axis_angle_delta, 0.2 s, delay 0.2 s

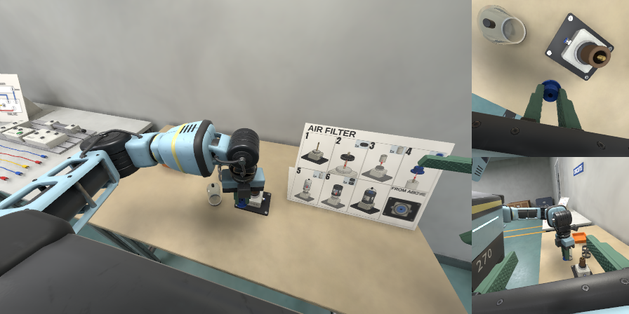R 342 -231 1226, 6 100 -7, 99 -5 9, 110. L 413 77 976, 1 0 -100, 32 -95 0, 21. Base. Head 15 42. Camera 142 22 1407, 71 20 -67, 26 -96 0

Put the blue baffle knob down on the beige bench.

right position: 0.0 0.0 0.0
left position: -3.1 1.1 -4.7; rotation: 0.01 0.00 -1.00 29.5; gripper: 0.0
base: 0.0 0.0 0.0
head: -0.1 0.0
